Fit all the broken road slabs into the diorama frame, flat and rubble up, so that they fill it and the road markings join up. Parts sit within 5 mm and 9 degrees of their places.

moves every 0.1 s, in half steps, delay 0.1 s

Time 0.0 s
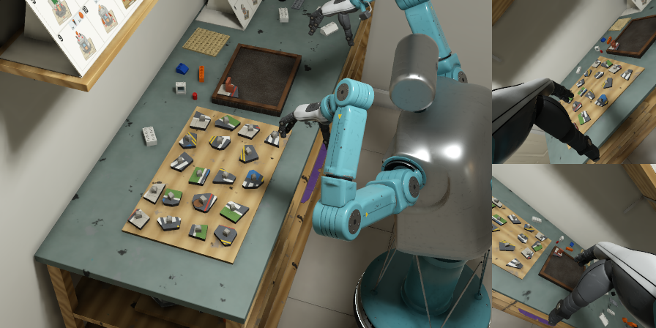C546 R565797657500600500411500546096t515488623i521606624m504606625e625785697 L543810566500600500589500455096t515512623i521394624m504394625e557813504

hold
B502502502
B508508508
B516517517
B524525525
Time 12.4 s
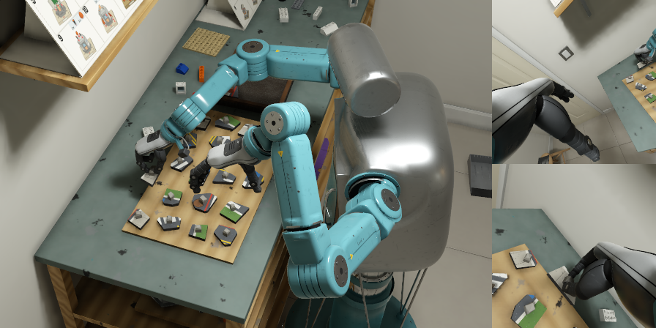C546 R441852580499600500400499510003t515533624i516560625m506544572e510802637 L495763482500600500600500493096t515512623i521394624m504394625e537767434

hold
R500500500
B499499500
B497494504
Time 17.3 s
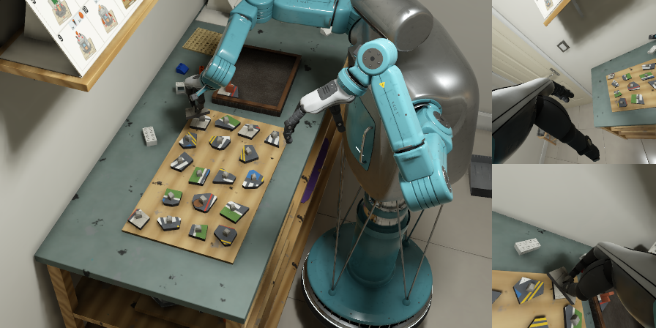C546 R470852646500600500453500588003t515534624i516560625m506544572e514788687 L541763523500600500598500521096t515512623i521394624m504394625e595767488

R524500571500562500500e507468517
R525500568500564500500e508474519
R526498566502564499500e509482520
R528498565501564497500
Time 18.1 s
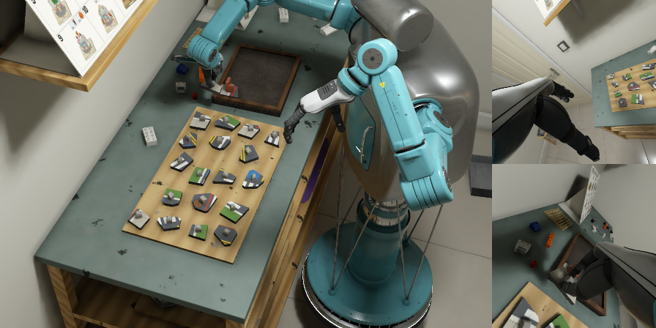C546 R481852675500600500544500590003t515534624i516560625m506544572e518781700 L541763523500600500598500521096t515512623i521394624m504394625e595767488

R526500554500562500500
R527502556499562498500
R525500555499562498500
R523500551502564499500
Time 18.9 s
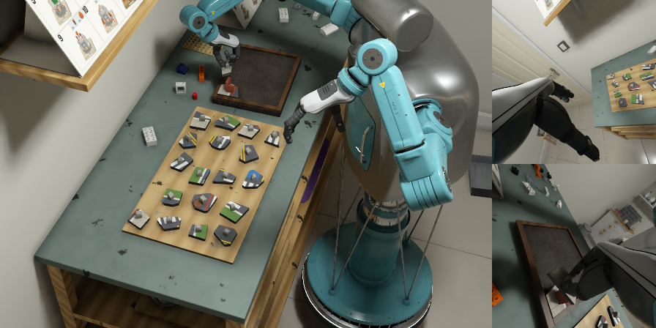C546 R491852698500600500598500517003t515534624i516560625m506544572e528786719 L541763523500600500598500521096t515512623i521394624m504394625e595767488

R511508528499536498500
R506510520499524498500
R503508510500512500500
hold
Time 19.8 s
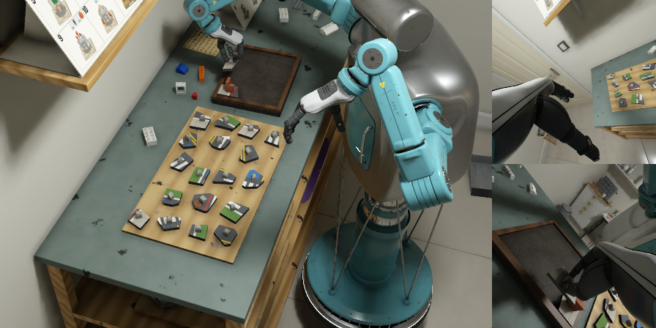C546 R494856703500600500600500493003t515534624i516560625m506544572e531788723 L541763523500600500598500521096t515512623i521394624m504394625e595767488

R500552500
R498536501
R500524500
R500520500
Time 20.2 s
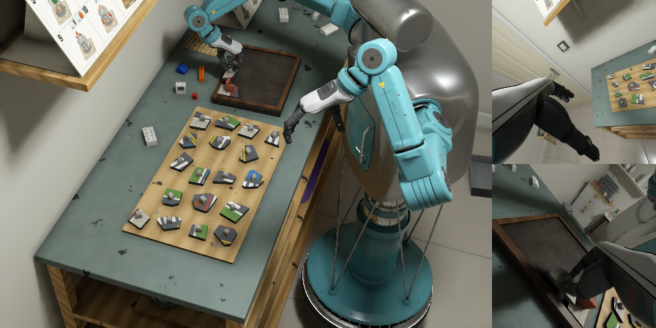C546 R494865703500600500600500493003t515534624i516560625m506544572e529791721 L541763523500600500598500521096t515512623i521394624m504394625e595767488

R500516500
R500512500
R499510498500498500500
R499510498500496500500
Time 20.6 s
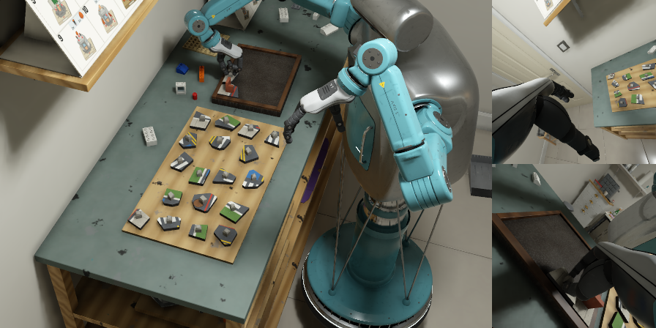C546 R494868703500600500600500493003t515534624i516560625m506544572e529793720 L541763523500600500598500521096t515512623i521394624m504394625e595767488

R499508498t501501500
R499506498
hold
R500500500
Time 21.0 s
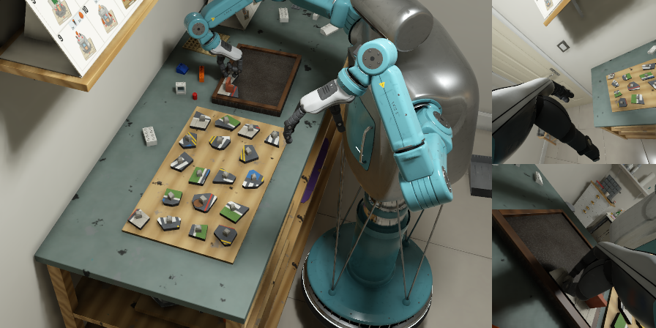C546 R493869703500600500600500494003t516534624i516560625m506544572e528793720 L541763523500600500598500521096t515512623i521394624m504394625e595767488

Rt500501500
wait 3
Rt500499500i500501500
Rt500498500i500502500
Rt500497500i500503500
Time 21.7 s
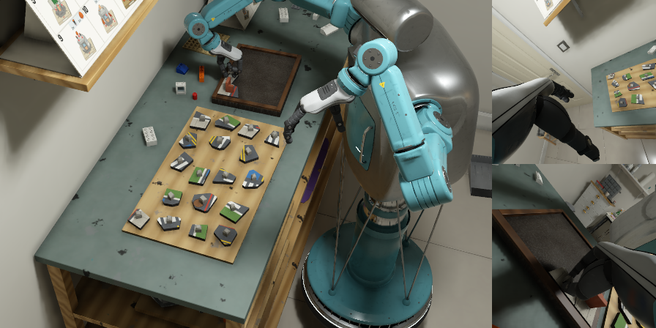C546 R493869703500600500600500494005t516532624i516561625m506544572e528793720 L541763523500600500598500521096t515512623i521394624m504394625e595767488

hold
Rt500498500m500500501
Ri500502500
R500496500t499497500i499503500m500500502
R500480500t499496500i499504500
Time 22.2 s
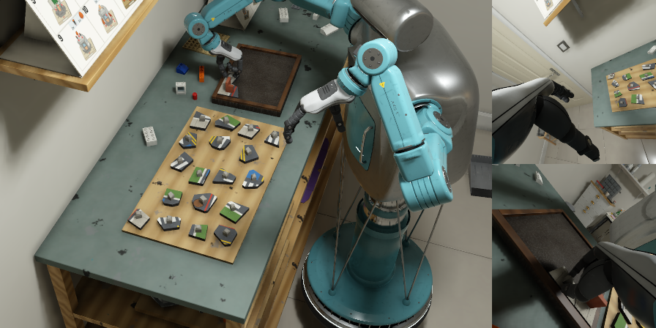C546 R493869703500600500600500494009t516530624i516563625m506544573e528793720 L541763523500600500598500521096t515512623i521394624m504394625e595767488

R499460498500496500500
R499450494500480500500
R496452488500460500500
R492464481500448500500
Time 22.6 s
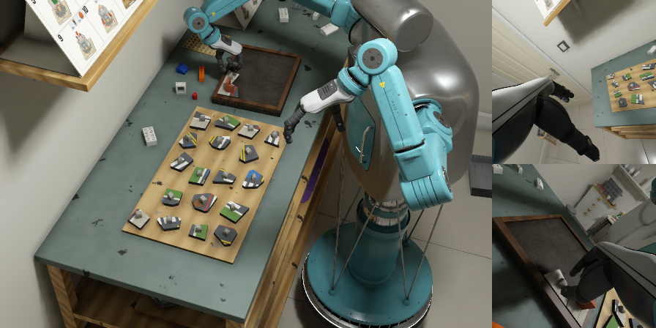C546 R493860702500600500600500509013t515527624i515566625m506544574e529789720 L541763523500600500598500521096t515512623i521394624m504394625e595767488

R490476481502442499500
R489484479502440499500e484480474
R489490479500440500500e489480479
R487494480500440500500
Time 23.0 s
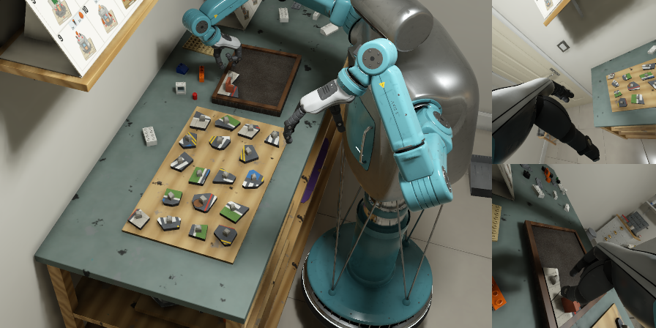C546 R491856697500600500586500551014t515527624i515566625m506544574e526785716 L541763523500600500598500521096t515512623i521394624m504394625e595767488

R484496479500440500500
R483498477500442500500
R482500475500442500500
R483500473500440500500
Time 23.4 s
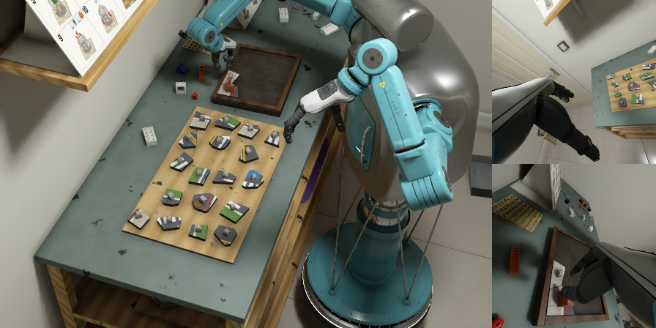C546 R487855693500600500560499580014t515527624i515566625m506544574e524783712 L541763523500600500598500521096t515512623i521394624m504394625e595767488

R483500473500440500500
R482500471498440501500
R480500470498442501500e497486490
R480500470500442500500e497486490
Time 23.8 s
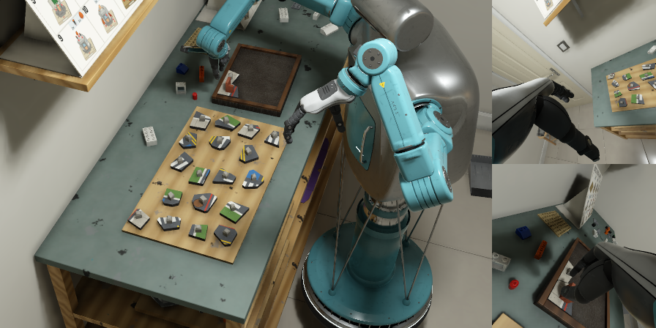C546 R484855687500600500519500598014t515527624i515566625m506544574e524781710 L541763523500600500598500521096t515512623i521394624m504394625e595767488

R480500467500440500500e499490494
R481500465498440501500e503492501
R484500466498442501500e503492501
R484502466500442500500e504490503
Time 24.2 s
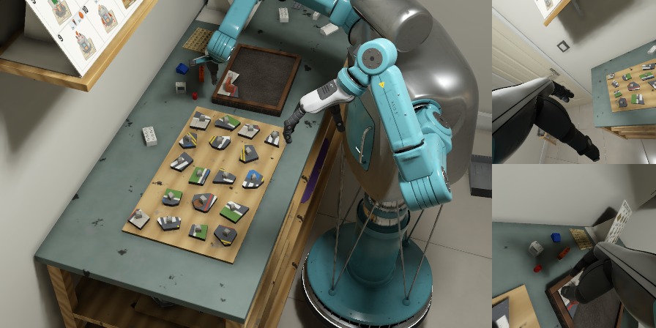C546 R479855680500600500475500597014t515527624i515566625m506544574e524779710 L541763523500600500598500521096t515512623i521394624m504394625e595767488

R482500462500440500500e505504509
R485500458498440501500e505514513
R485502458498440501500e505512513
R486504457498440501500e504504507
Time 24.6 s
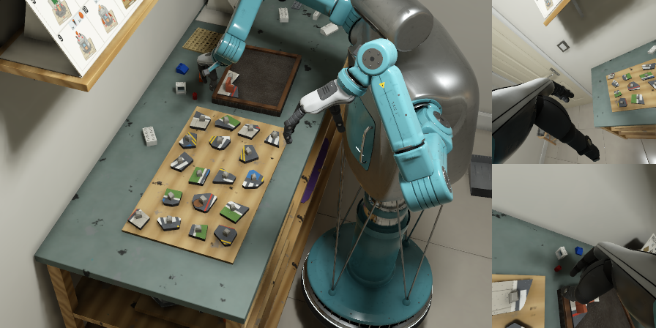C546 R476855671500600500435500576014t515527624i515566625m506544574e524780711 L541763523500600500598500521096t515512623i521394624m504394625e595767488

R488508456500442500500
R491512457498442501500
R491518457498442501500
R493522461498446501500
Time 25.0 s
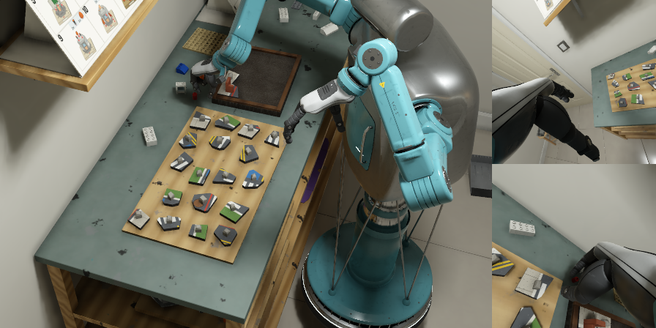C546 R473857662500600500409500541014t515527624i515566625m506544574e525781713 L541763523500600500598500521096t515512623i521394624m504394625e595767488

R495528464500452500500
R498530474500466500500e498528505
R499528485498480501500e499530507
R500518496
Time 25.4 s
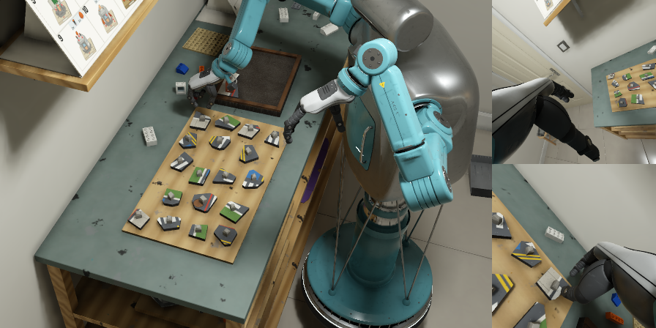C546 R472863655500600501401500511014t515527624i515566625m506544574e524786713 L541763523500600500598500521096t515512623i521394624m504394625e595767488

R499506498
hold
hold
R500516500499500498500
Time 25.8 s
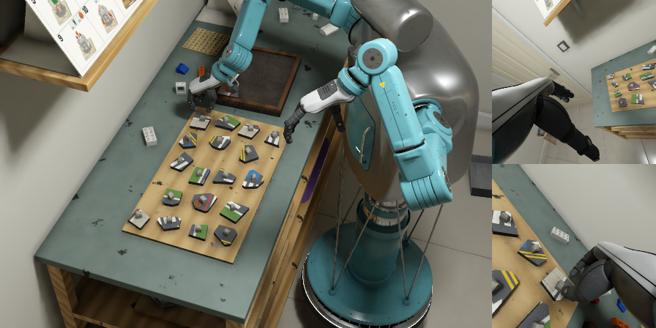C546 R472865655500600500400500510014t515527624i515566625m506544574e524786714 L541763523500600500598500521096t515512623i521394624m504394625e595767488

R500530500t500501500
R500532500t500502500i500499500m500500499
R502526499m500499500
R502520499t500502500m500499499
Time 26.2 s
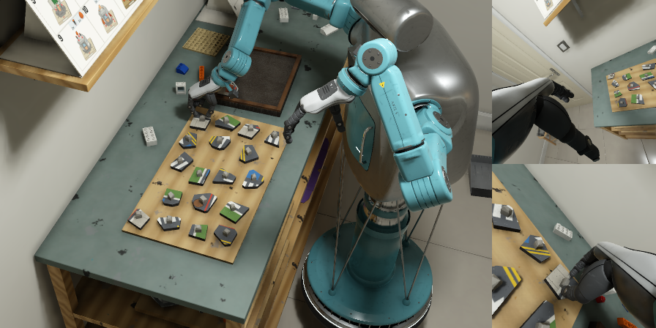C546 R472871655501600500400501509012t515528624i515566625m506544574e523790712 L541763523500600500598500521096t515512623i521394624m504394625e595767488

R500512500t500502500i500499500m500500501
Rt500505500i500496500
hold
Rt500504500i500496500
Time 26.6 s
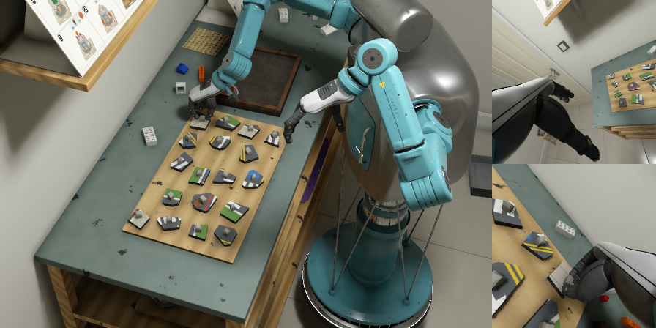C546 R472872655500600500400500509006t515532624i515563625m506544575e523790712 L541763523500600500598500521096t515512623i521394624m504394625e595767488

Rt500504500
Rt500501500i500499500m500500499
R500498500m500500498
R500480500
R499456503t500503499i500497499m500500498
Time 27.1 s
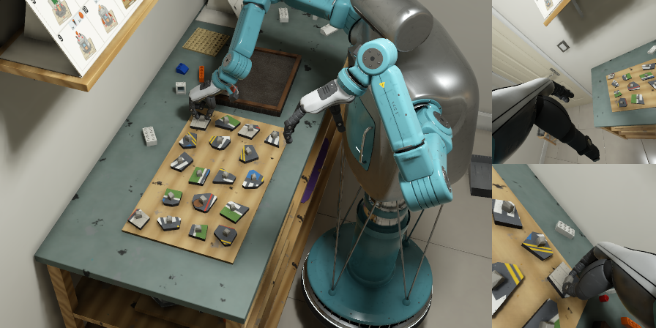C546 R472869655500600500400500510006t515532625i515562626m506544573e523790713 L541763523500600500598500521096t515512623i521394624m504394625e595767488

R498430517500506500500
R498414535500516500500
R498426564500530500500
R500450590500542500500e536480542
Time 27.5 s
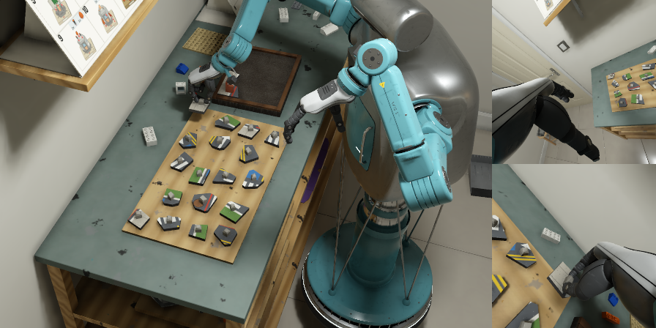C546 R472855662500600500402500521005t515533624i515561625m506544572e529783719 L541763523500600500598500521096t515512623i521394624m504394625e595767488

R506474605502548499500
R513490609502550499500
R520500610502552499500
R523502608500552500500
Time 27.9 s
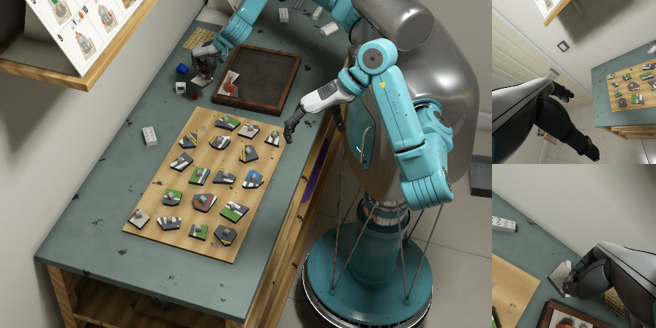C546 R475852685500600500417500555005t515533624i515561625m506544572e538784729 L541763523500600500598500521096t515512623i521394624m504394625e595767488

R530502604500552500500
R538500602502552499500
R545500598502554499500
R549500596502554499500
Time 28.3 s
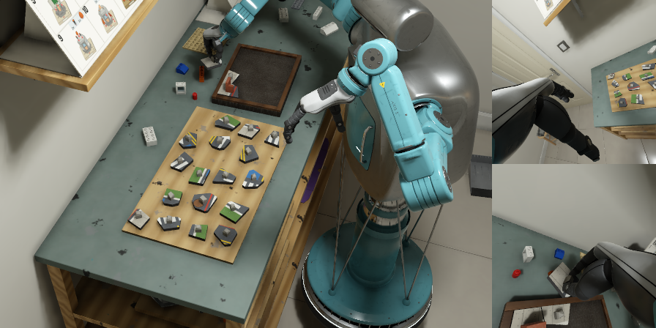C546 R484852710500600499449501586004t515533624i515561625m506544572e548788737 L541763523500600500598500521096t515512623i521394624m504394625e595767488

R555500591502554499500
R559500586502554499500
R566502581502554499500
R567504575502552499500
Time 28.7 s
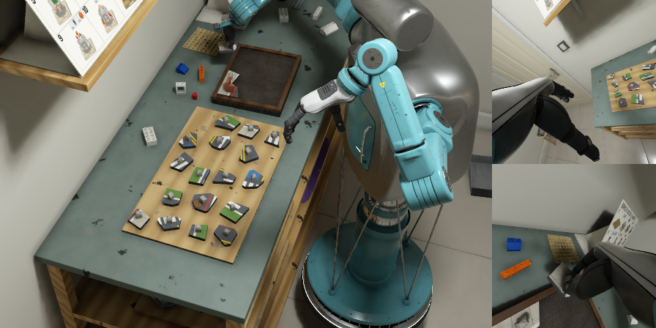C546 R496852726500600499481501598004t515533624i515561625m506544572e559793744 L541763523500600500598500521096t515512623i521394624m504394625e595767488

R566518565502548499500
R557530551502542499500
R537536532502528499500
R520534517502514499500
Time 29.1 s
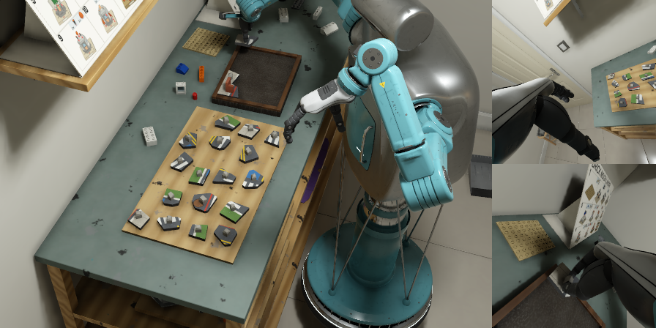C546 R508857737500600500511500599004t515533624i515561625m506544572e567797747 L541763523500600500598500521096t515512623i521394624m504394625e595767488

R508520507500506500500
R503506501500502500500
hold
hold
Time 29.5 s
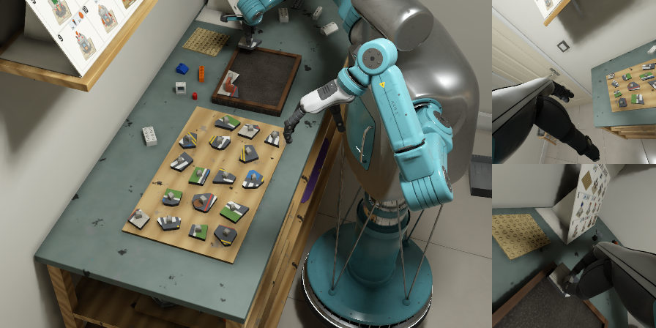C546 R509860738500600500514500599004t515533624i515561625m506544572e568797747 L541763523500600500598500521096t515512623i521394624m504394625e595767488

hold
hold
R499518498
R498536496501502502500
R499534498
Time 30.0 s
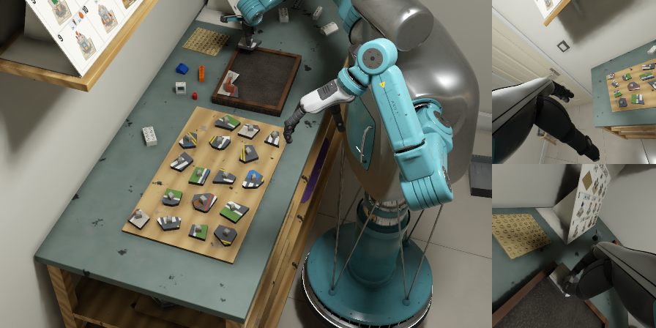C546 R509862738500600500514500599004t515533624i515561625m506544572e566797746 L541763523500600500598500521096t515512623i521394624m504394625e595767488

R500522500
R500514500
R500512500
R498512501
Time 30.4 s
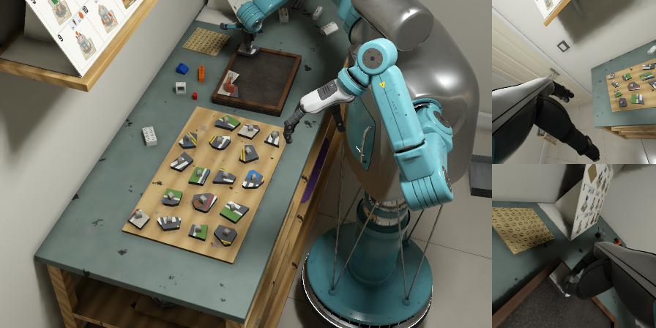C546 R508867738499600501515500599004t515533624i515561625m506544572e565797746 L541763523500600500598500521096t515512623i521394624m504394625e595767488

R496510502
R498508501
R500506500
hold
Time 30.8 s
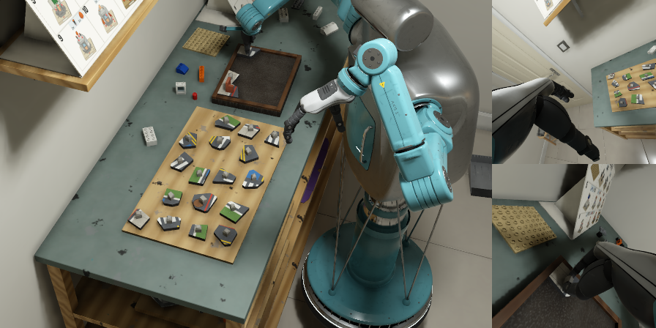C546 R508869738499600501515500599004t515533624i515561625m506544572e564797746 L541763523500600500598500521096t515512623i521394624m504394625e595767488

hold
Rt501502500i500499500
Rt500501500
Rt500499500i500501500
Rt500498500i500501500
Rt500498500i500502500
Rt500497500i500503500
Rt500497500
Rm500500501
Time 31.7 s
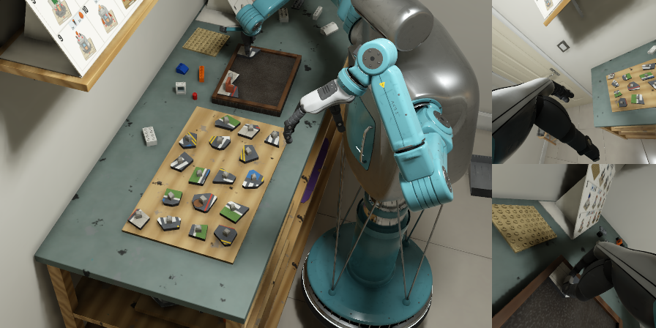C546 R508869738499600501515500599009t515530625i516564625m506544572e564797746 L541763523500600500598500521096t515512623i521394624m504394625e595767488

Rm500500502
hold
R500496500t500498500i499502500
R500478500
R495458496i500501500
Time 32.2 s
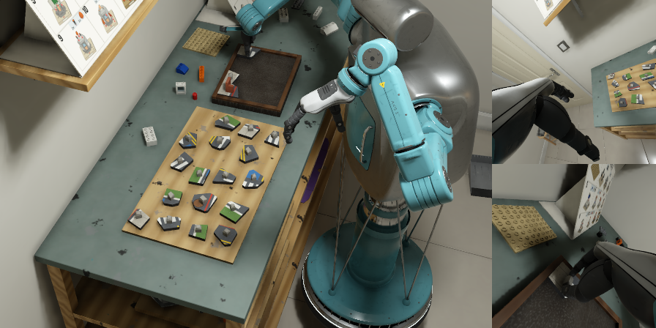C546 R508867738499600501515499599012t515528625i515566625m506544574e565797746 L541763523500600500598500521096t515512623i521394624m504394625e595767488

R481442472500496500500
R463436443500490500500
R450456414500486500500
R444480394500484500500
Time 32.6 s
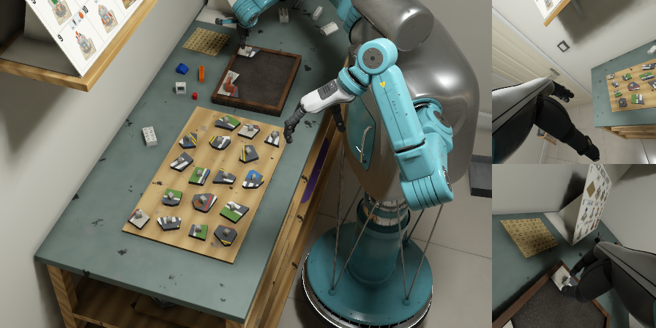C546 R501856727499600501509500600013t515527624i515566625m506544574e557793743 L541763523500600500598500521096t515512623i521394624m504394625e595767488

R447494383499484498500
R453500378499482498500
R463500375500482500500
R472500375498482501500
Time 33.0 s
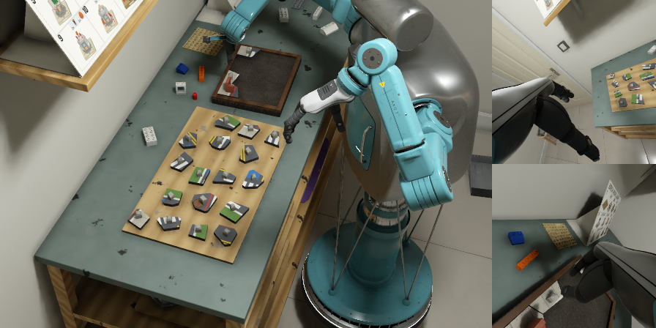C546 R490855697499600501494499600013t515527624i515566625m506544574e536789729 L541763523500600500598500521096t515512623i521394624m504394625e595767488

R482500372497482499500e429486418
R491500371499482498500e435474408
R499500371500482500500e444472403
R509504375498484501500e453474398
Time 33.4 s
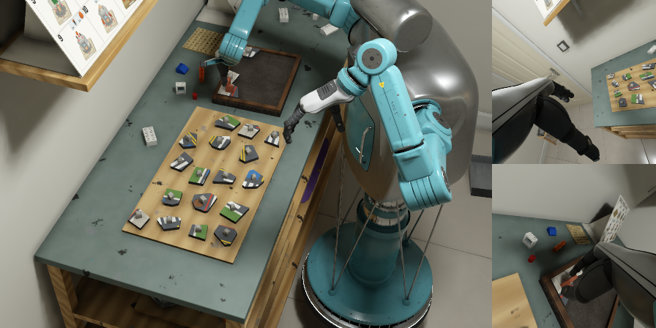C546 R488855673500600501482499598013t515527624i515566625m506544574e522785709 L541763523500600500598500521096t515512623i521394624m504394625e595767488

R514524390499486498500e462492407
R514538411499488498500e472514426
R511544444498492501500
R507538474498496501500
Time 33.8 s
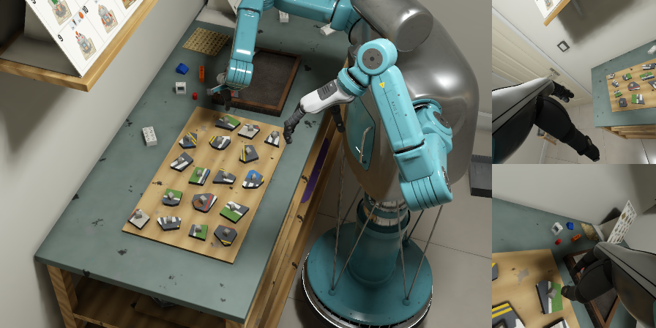C546 R491862654500600500474500597013t515527624i515566625m506544574e515786692 L541763523500600500598500521096t515512623i521394624m504394625e595767488

R501522493
hold
R500500500
hold
R500502500
